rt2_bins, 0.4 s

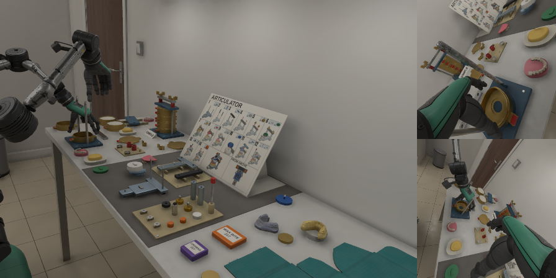R 479 -293 273, 2 1 -100, 57 82 2, 96, tips 15 -12 123, 21 106 124, 4 106 125, -13 107 122, -28 104 102. L 513 -10 56, 6 10 -99, -85 52 0, 96, tips 15 12 123, 24 -106 124, 6 -106 126, -10 -40 66, -21 -39 60. Base. Camera 90 -1473 513, 59 75 -31, 80 -60 6

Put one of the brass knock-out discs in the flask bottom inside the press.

0 128 128 128 128 128 128 0 128 128 128 128 128 128 128 128 128 128 128 128 128 128 128 128 128 134 128 128 128 0 128 128 128 128 128 128 128 128 128 128 128 128 128 128 128 128 128 128
